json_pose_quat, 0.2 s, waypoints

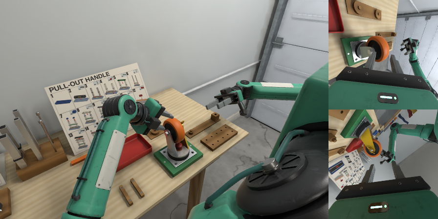R 454 -141 175, 3 100 0, -85 2 53, 50. L 495 84 187, 1 -77 -63, -16 -63 76, 43. Base. Camera 103 403 598, 64 -51 -58, -64 -77 -2
{"right": {"position": [0.454, -0.141, 0.175], "rotation": [0.349, -0.334, 0.625, 0.614], "gripper": 0.050}, "left": {"position": [0.495, 0.084, 0.187], "rotation": [0.426, 0.901, -0.067, 0.040], "gripper": 0.043}, "base": [0.000, 0.000, 0.000]}

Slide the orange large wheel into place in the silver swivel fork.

{"left": {"position": [0.495, 0.076, 0.189], "rotation": [0.348, 0.935, -0.060, 0.032]}}
